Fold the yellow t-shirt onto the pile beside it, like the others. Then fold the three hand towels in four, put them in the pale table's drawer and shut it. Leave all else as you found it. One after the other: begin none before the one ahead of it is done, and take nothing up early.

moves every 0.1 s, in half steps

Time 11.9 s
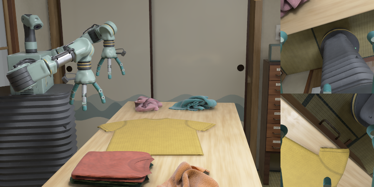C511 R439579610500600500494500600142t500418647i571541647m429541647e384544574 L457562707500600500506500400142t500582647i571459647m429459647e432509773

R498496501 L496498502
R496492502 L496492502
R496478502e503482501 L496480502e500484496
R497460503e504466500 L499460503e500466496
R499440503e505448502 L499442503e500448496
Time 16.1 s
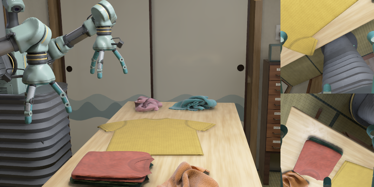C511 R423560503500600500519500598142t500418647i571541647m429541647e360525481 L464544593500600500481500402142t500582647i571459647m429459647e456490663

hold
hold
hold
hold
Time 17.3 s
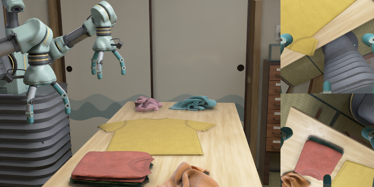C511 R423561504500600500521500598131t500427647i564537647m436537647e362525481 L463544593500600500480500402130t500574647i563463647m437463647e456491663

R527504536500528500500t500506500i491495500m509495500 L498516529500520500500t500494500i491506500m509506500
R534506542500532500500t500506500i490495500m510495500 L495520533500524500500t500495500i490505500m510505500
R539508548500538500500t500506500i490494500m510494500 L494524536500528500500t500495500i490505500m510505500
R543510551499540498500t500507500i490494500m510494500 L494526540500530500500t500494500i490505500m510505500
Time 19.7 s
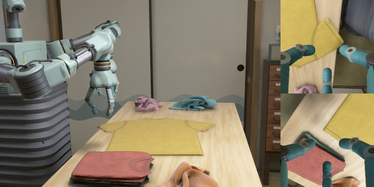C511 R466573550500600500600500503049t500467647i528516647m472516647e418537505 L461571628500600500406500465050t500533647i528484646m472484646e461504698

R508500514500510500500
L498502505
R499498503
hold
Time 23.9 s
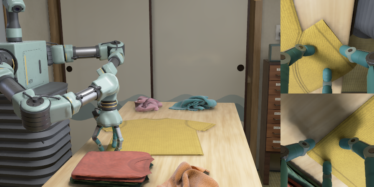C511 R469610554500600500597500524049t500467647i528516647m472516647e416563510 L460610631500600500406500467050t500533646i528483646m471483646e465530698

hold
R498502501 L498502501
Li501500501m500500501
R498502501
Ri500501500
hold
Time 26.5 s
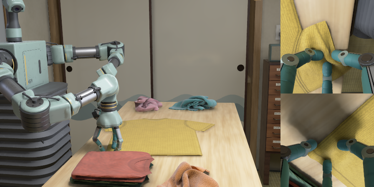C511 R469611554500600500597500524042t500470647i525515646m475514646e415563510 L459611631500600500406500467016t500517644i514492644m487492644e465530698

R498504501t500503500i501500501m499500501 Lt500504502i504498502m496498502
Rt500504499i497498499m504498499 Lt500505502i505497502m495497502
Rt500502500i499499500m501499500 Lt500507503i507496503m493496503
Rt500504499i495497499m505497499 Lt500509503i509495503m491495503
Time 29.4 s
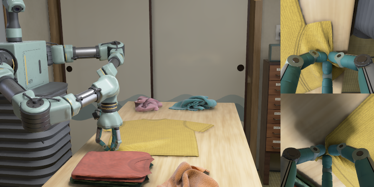C511 R469611554500600500597500524004t500489644i509505643m492504643e415564510 L460611631500600500406500467002t500510643i507496643m493496643e465530698

Rt500517490i479488485m520489486 Lt500484491i480511485m520511485
Rt500517490m520488485 L498504501i479512484m520512485
hold
R497504499
hold
hold
hold
Rm520488485
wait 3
R496498500 L497498503
R494492501 L497490503
R490482502 L494480505
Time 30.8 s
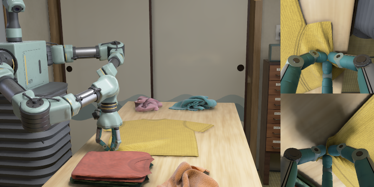C511 R469611554500600500597500524003t500490644i508505643m492505643e415564510 L459611632500600500406500467001t500510643i507496643m493496643e465530698

R489474505i479487484 L492472506t500484491m521512485
R484470507500498500500t500517490 L488468508
R478474510500496500500 L484472509
R472478511500494500500 L481476511i478512483m521512484
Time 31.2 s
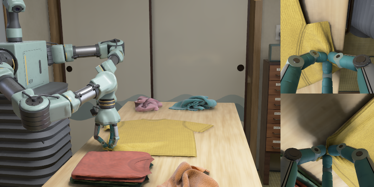C511 R467608555500600500597500525003t500490644i508505643m492504643e415562509 L458607632500600500406500467001t500510643i507496643m493496643e465527699

R466482511500492500500m521488485 L479480512
R462486513500492500500 L475484513
R457488513500492500500 L473486514t500483490
R454490514500494500500i478487484m521488484 L472488517
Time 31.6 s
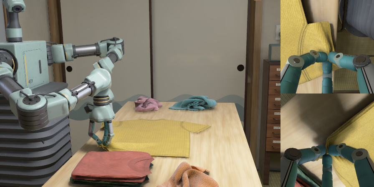C511 R461605557500600500596500529003t500490644i508505643m493504643e414561507 L455604634500600500406500467001t500510644i507496643m493496643e464525701

R450490516500492500500 L471488518
R448490517500492500500 L471488518i478513483
R446490516500492500500t500518489 L468488517
R446490516500492500500 L468490517
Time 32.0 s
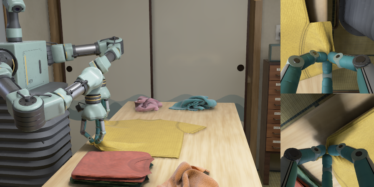C511 R453604559500600500594500534003t500490644i508505643m492504643e411561505 L450603637500600500406500467001t500510644i507496644m493496643e464524703

R446492516500492500500 L467490519
R446492518500492500500 L467490519
R446492516501494502500 L469490518
R452492515501494502500 L472490517
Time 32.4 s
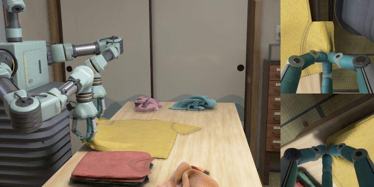C511 R444603562500600500593500538003t500490644i508505643m492504643e409562504 L445601640500600500406500467001t500510644i507496644m493496643e463524705

R459492512501494502500 L475492513
R467494510 L481492511
R475494509498496501500 L485494507
L491496504
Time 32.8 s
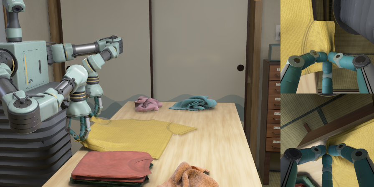C511 R439602564500600500592500540003t500490644i508505643m492504643e408563504 L442600642500600500406500467001t500510644i507496644m493496643e463523706

R493496503
R496498502500500500500 L496498502
hold
R498498501
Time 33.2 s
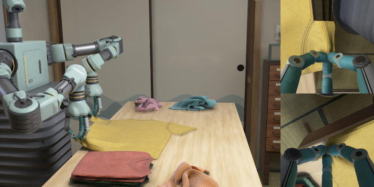C511 R438602564500600500591500541003t500490644i508505643m492504643e409563504 L441600642500600500406500467001t500510644i507496644m493496643e463523706

hold
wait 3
R496496500500498500500 L493492503
R492494501500494500500 L487488506
R488490503499490498500 L481480506
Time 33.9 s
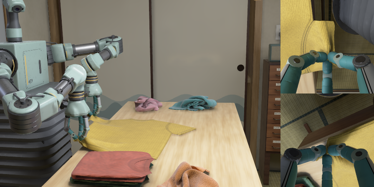C511 R438602564499600500591501542003t500490644i508505643m492504643e408563504 L440599643500600500406500467001t500510644i507496644m493496643e462523707

R486490504499488498500 L477476508
R486488504499488498500 L473472508
R486490504500488500500 L474474510
R486490504500488500500 L475476507
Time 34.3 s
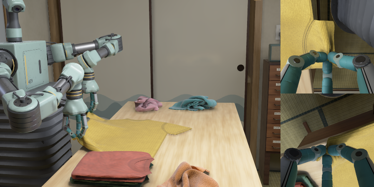C511 R436601564500600500588500548003t500490644i508505643m492504643e409561503 L437595644500600500406500467001t500510644i507496644m493496643e462521707

R488492503500490500500 L478480505
hold
R495496502 L493492503
hold
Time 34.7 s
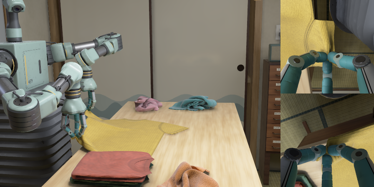C511 R434600565500600500586500551003t500490644i508505643m492504643e409561503 L435593644500600500406500467001t500510644i507496644m493496643e462519707

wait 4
R500496500 L500496500
L505492498
R502494499 L512488497
R504494498 L517484494
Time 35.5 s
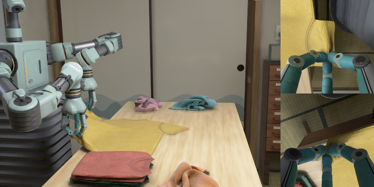C511 R435600565500600500586500551003t500490644i508505643m492504643e409561503 L436593644500600500406500467001t500510644i507496644m493496643e462519707

R505494498 L524482494
R508494499 L529478491
R508494499 L537478490
R510494498501500502500 L542478490
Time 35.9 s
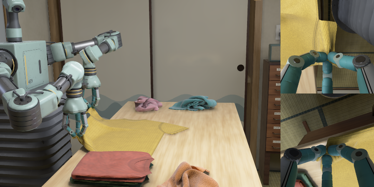C511 R436599564500600500586500551003t500490644i508505643m492504643e409560503 L440590642500600500406500467001t500510644i507496644m493496643e461516708

R510496498502502505500 L545480488501502502500
R512496497502504510500 L547482488501502506500
R514496496502506514500 L549484487501502508500
R514496496503508516500 L551486486501500508500
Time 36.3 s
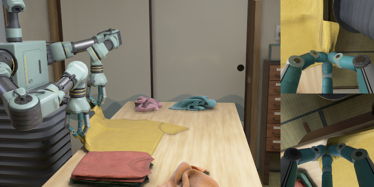C511 R438599564496600501587503550003t500490644i508505643m492504643e410560504 L448587640497600500405497468001t500510644i507496644m493496643e461514708

R514498498503508516500 L550488489501500508500
R514498498502508514500 L550492489501500508500
R514500498501506513500 L550496489501500508500
R514500496501506513500 L550502489502500510500
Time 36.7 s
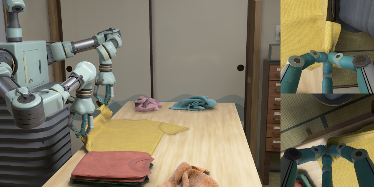C511 R441599563487599503588510546003t500490644i508505643m492504643e412559505 L457586638492600502406493468001t500510644i507496644m493496643e461514706

R515504495501504513500 L550510489502500510500
R516506497501504513500 L548516489502500510500
R518508496500504511500 L548520489502500510500
R516510497500504511500 L546524490501500508500
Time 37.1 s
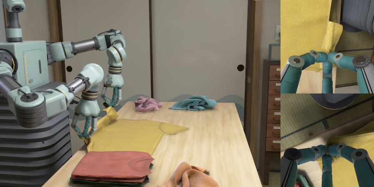C511 R443600562479598504588517544003t500490644i508505643m492504643e413559506 L465588636486599503406487468001t500510644i507496644m493496643e463515702

R518510496500504511500 L545526488501500508500
R516512497500504511500 L542528490501500508500m522512483
R516512497500506511500 L540530491501500508500
R514512498500508511500 L536532492501500506500
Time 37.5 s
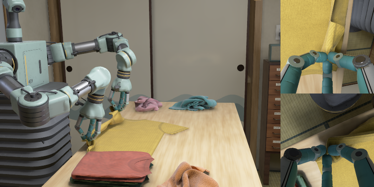C511 R446602562473596505588522542003t500490644i508505643m492504643e415559508 L472593634480598504407483467001t500510644i507496644m493496643e464519698

R514512498500508511500 L534536493500500504500
R514512498498508510500 L530538493500500504500
R514512496498506510500 L526538495
R512512497499506507500 L524536494502500504500
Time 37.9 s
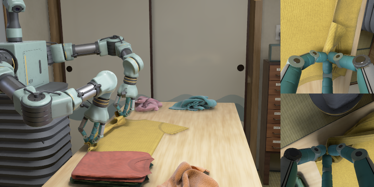C511 R448604561468595506588527538003t500490644i508505643m492504643e417559510 L477599633478597504408480467001t500510644i507496644m493496643e466523693

R510510498499506507500 L520530495
R508508499501506506500 L516526497501500502500
R506504499500504504500 L512518497501500502500
R504502500 L509514500
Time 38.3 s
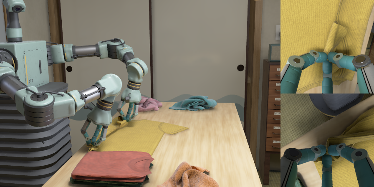C511 R451607560464593507588531535003t500490644i508505643m492504643e418560511 L481604632476597505408479467001t500510644i507496644m493496643e466526690

L504506500
R500500500498500501500
R498498501
hold
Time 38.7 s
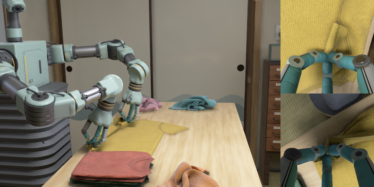C511 R451607560463593507588532534003t500490644i508505643m492504643e419559511 L482605632475597505408478467001t500510644i507496644m493496643e467527689

hold
hold
R498500501 L498502501499500498500
R501500502501502497500 L500506500498500496500t500484490m521512484
R503502501499502494500t500510494i487492491m513493491 L503510501498500495500t500492495i487508490m513507491
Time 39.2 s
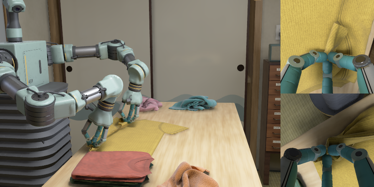C511 R451607560464593507589532534003t500490644i508505643m492504643e419559512 L482606631476597505408479467001t500510644i507496644m493496643e467527689

R504502500499502492500t500494500i503502500m496503500 L504510500497500493500t500507500i504498499m496497499
R504502500498500490500t500483502i515509503m484510503 L504506500498500490500t500518503i516491503m484490503
R503500501497500488500t500481503i518511504m482511504 L504504500498500490500t500519503i519489503m481488504
R503498501499500487500t500487502i515509503 L503500501498500490500i515491503
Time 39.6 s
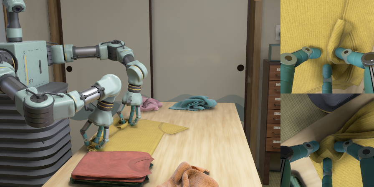C511 R452608560469595506590527533036t500473646i522513646m478512646e418560511 L484608631481598504407483468035t500527646i522488646m478487646e466528690

R502498499498500486500i506504501 L503498501499498492500t500504500i507496501m493496501
R502498499498500486500t500499500m498501500 L501498502499500492500m498499500
R502496499496500486500t500501500 L503498501499500492500
R503496501497500488500 L503498501499500492500
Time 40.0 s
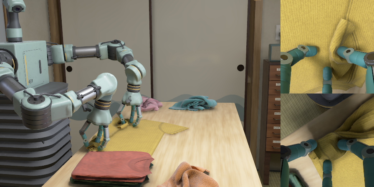C511 R453608560477597505592520533043t500471647i525515647m475514646e416561510 L484608631486599503406487468042t500529646i525486646m475485646e466528692

R503496501497500488500 L502498499499500492500
R501498502499500487500e493514499 L502498499
R501498502499500487500 L502498499498500495500
R500498500498500490500 L501498502498500495500
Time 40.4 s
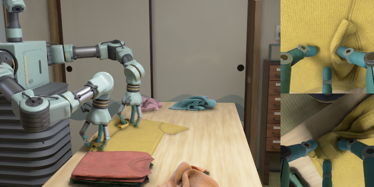C511 R454608560484599504593514533042t500471647i525515647m475514646e415563509 L485608631489599502406490467042t500529646i525486646m475485646e466528692

R500496500499500492500
L499496503
hold
hold
L498498501
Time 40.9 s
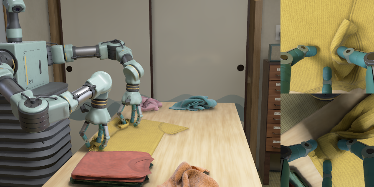C511 R454608560486599503594512533042t500471647i525515647m475514646e414563509 L485608631491600501406492468042t500529646i525486646m475485646e466528693

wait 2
R500498500498500496500 L502498499500500496500
R505500498499500492500 L506500499499500494500
R512500497496500486500 L513500499500500489500
R517502494495500480500 L519502498499498487500
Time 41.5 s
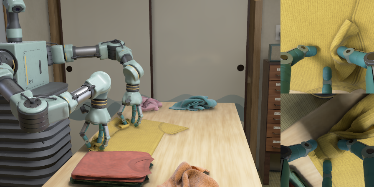C511 R455608559490599502594509533042t500471647i525515647m475514646e414564508 L487608631493600501406494468042t500529646i525486646m475485646e466528693

R519500494495500480500 L524500496499498487500
R520500491497500484500 L528500494499500487500
R524498489498500490500 L528498494
R524498489 L528498494
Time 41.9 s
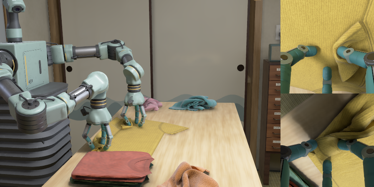C511 R459609558499600500595501532042t500471647i525515647m475514646e412564508 L491609630500600500406500467042t500529646i525486646m475485646e466528692

R526498490 L530498493
R525498491 L530498493
R525498491 L530498493
R525496491 L528498494
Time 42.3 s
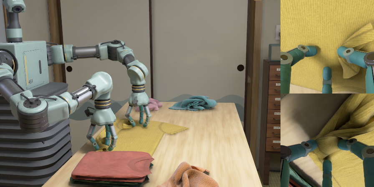C511 R464609556500600500595500532042t500471647i525515647m475514646e414563509 L497609628501600500405501467042t500529646i525486646m475485646e467528689

R525496491 L527498492
R523496492 L525498493
R517498494 L522496495
R514498496 L514496498
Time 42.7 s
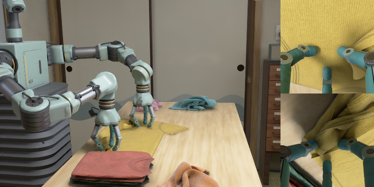C511 R468609554500600500595500532042t500471647i525515647m475514646e415562509 L501609627501600500405501467042t500529646i525486646m475485646e467529686

L506496499
hold
L498498501
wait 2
R496484502t500499500 L499486503
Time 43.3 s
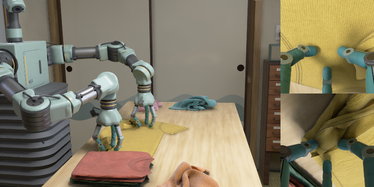C511 R469609554500600500595500533042t500471647i525515647m475514646e416562510 L502609627501600500405501467042t500529646i525486646m475485646e467529685

R496470502 L499472503
R494448501 L502448504
R492436501500496500500 L503434507
R490430498500486500500t500501500 L508426514
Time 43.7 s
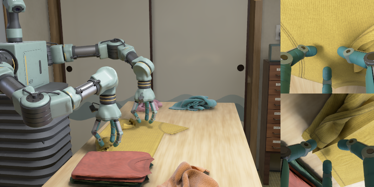C511 R468602554500600500595500533043t500470647i525515647m475514646e416558509 L503603627501600500405501468042t500529646i525486646m475485646e467525685

R488434492500472500500 L511430524
R486442484500464500500 L517436538
R486448478500460500500 L523442551
R485452472500460500500 L528446562
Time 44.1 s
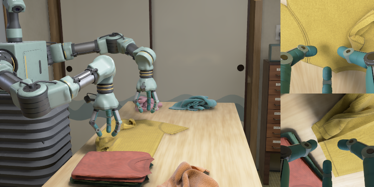C511 R466593552500600500587500549042t500471647i525515647m475514646e416550506 L506592632501600500405501467042t500529646i525486646m475485646e466518689

R484454470500460500500 L529448568
R483454466500460500500e482448475 L530448572
R483456466500462500500e480446474 L529448570
R485462472500468500500e485458482 L525456559
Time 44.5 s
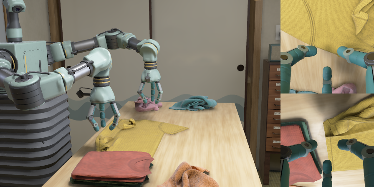C511 R464585546500600500574500567042t500471647i525515647m475514646e413542501 L511584643501600500405501467042t500529646i525486646m475485646e464514695

R489470481500476500500e487472486 L517466543
R493482490500484500500e496488495 L509480525
hold
hold
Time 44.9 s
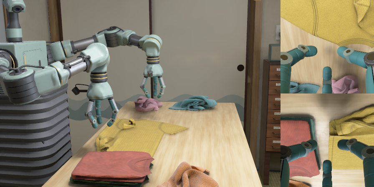C511 R463582544500600500566500575042t500471647i525515647m475514646e410539499 L514580648501600500405501467042t500529646i525486646m475485646e463511698

hold
hold
R495504509500506500500t500505500i496497500m504498500
R491512515500512500500
R486524528500522500500m504498500
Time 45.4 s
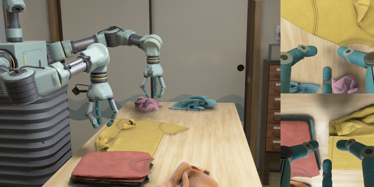C511 R463583544500600500567500574036t500475647i523513647m477513646e411540499 L514579648501600500405501467042t500529646i525486646m475485646e463511698

R482534539500530500500t500504499i494497498m505497499
R479542547500536500500t500501500i499500500m501499500
R480544548500538500500t500499500
R481546546500538500500
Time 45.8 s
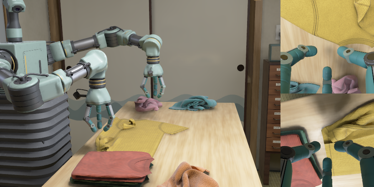C511 R460589551500600500580500560030t500477646i520512646m480511646e412546502 L514580648501600500405501467042t500529646i525486646m475485646e463511698

R484548538500538500500i501500500
R488550527500534500500
R490552518500528500500
R495556509
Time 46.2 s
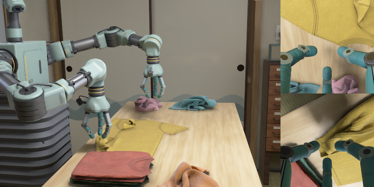C511 R458598556500600500590500543032t500476646i521512646m480512646e413554504 L514580648501600500405501467042t500529646i525486646m475485646e463511698

R497558503
R497550503
R498538501
R498522501
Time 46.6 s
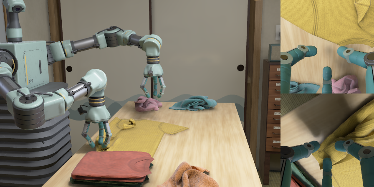C511 R458607557500600500592500540032t500476646i521512646m480512646e412560505 L514580648501600500405501467042t500529646i525486646m475485646e463511698

R498510501
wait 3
R498498501
R498500501t500504500i497499500m503499500
Rt500505499i494497498m506497498
